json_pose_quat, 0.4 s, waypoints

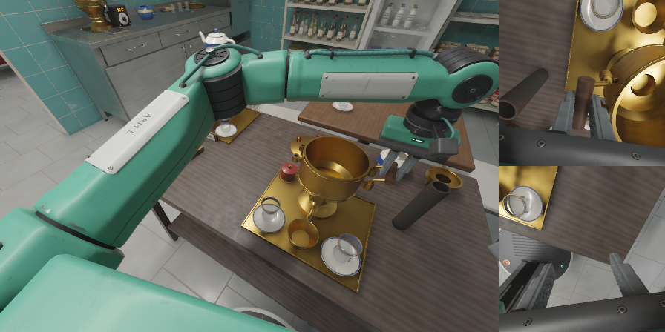R 334 -325 1001, 0 0 -100, 25 -97 0, 70. L 505 -210 944, -1 -4 -100, 29 96 -4, 19. Base. Head 15 46. Camera 132 18 1277, 67 18 -72, 26 -96 0
{"right": {"position": [0.334, -0.325, 1.001], "rotation": [0.002, 0.992, 0.128, 0.001], "gripper": 0.070}, "left": {"position": [0.505, -0.210, 0.944], "rotation": [0.002, -0.144, -0.989, 0.019], "gripper": 0.019}, "base": [0.000, 0.000, 0.000], "head": [0.266, 0.800]}

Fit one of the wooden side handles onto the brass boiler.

{"right": {"position": [0.334, -0.324, 1.001]}, "left": {"position": [0.506, -0.209, 0.944], "gripper": 0.033}}
